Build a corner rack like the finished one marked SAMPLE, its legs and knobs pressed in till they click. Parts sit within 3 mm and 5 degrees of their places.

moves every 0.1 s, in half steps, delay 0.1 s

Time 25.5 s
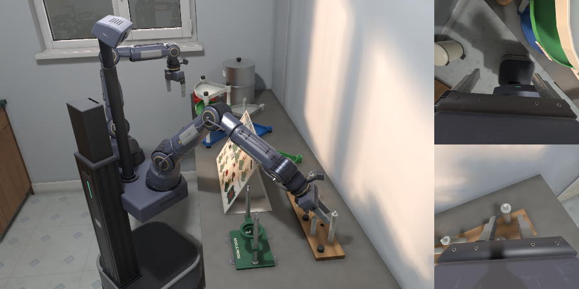C529 R590703479567573485478500402042e496633538 L438671696500600500572500430110e365610667

R524526494
R518520494
R510512498
hold
hold
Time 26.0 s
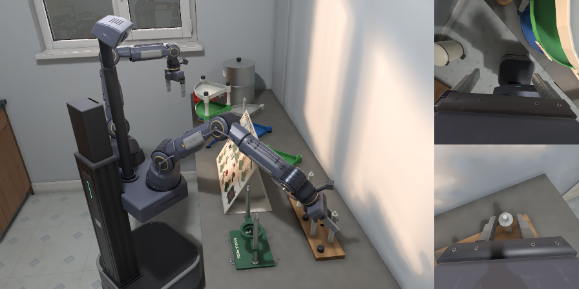C529 R596711478566573485478500402042e502641536 L438671696500600500572500430110e365610667

R496496500500500500460
R498496500500500500460
R498496500500500500460
R498498500500500500467
hold
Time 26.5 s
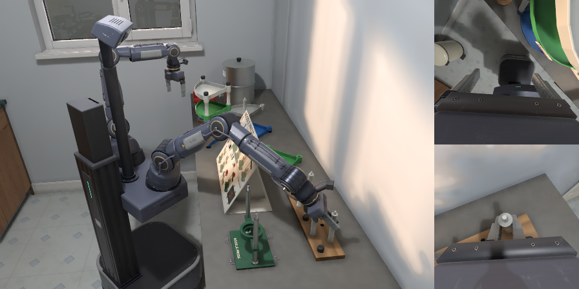C529 R596710478566573485478500402017e502641536 L438671696500600500572500430110e365610667

hold
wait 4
R498472500
R498448504
R504430522500494498500
R511432546500488500500
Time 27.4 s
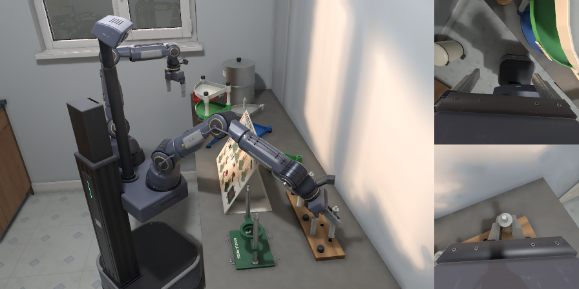C529 R596704479566573485478500402017e501639537 L438671696500600500572500430110e365610667

R513432570500484500500
R513436588500482500500
R511440600500482500500
R507444606502482500500
R501452606502482500500
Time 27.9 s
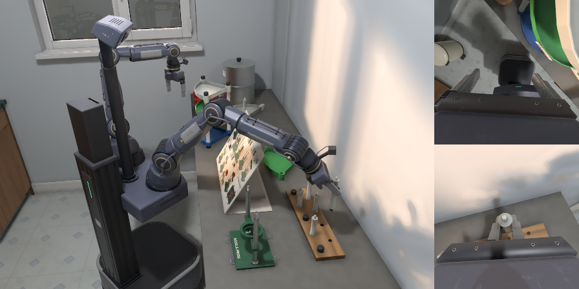C529 R600687500568573495493499400017e496631544 L438671696500600500572500430110e365610667

R497456610500482500500
R495462612500482500500
R493466610500482500500
R491472610500484500500
R489474616500484500500
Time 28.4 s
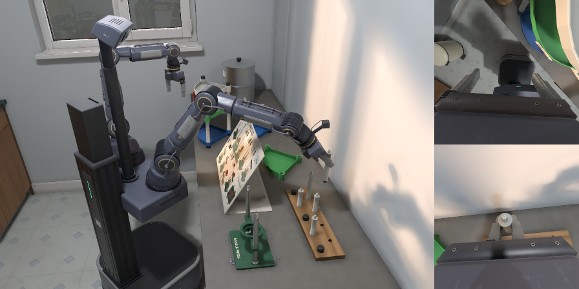C529 R600677529568573506509499400017e488622552 L438671696500600500572500430110e365610667

R485478616502484500500
R485482616502484498500
R483486612500484500500
R481488616500484500500
R479490616500486500500
